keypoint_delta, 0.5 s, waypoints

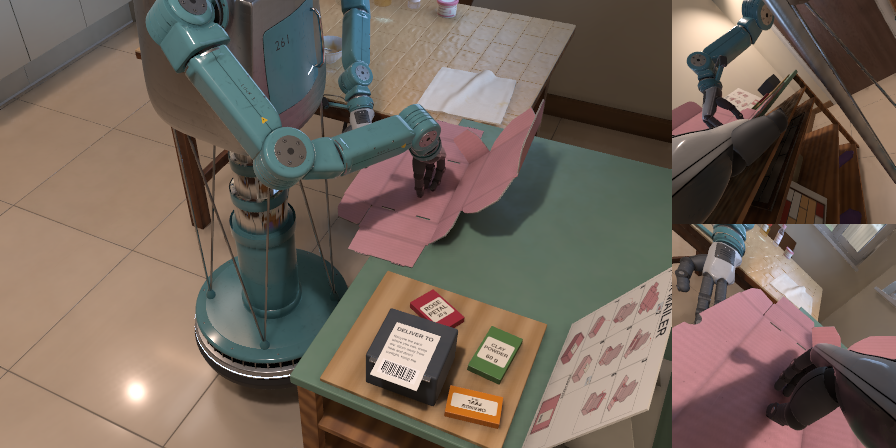R 170 962 1201, -7 99 -10, 56 12 82, 20, tips 15 28 125, 21 62 124, 4 64 124. L 42 1046 1393, 6 95 -32, -17 32 93, 45, tips 56 -91 69, 27 -144 97, 3 -159 96. Base. Camera 1780, -2 66 75, 100 2 0

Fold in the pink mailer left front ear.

R499510498493498490505502504t500500500i500514503m500506503 L498479486501494461498476468t499500499i500500500m505498496 B500500500
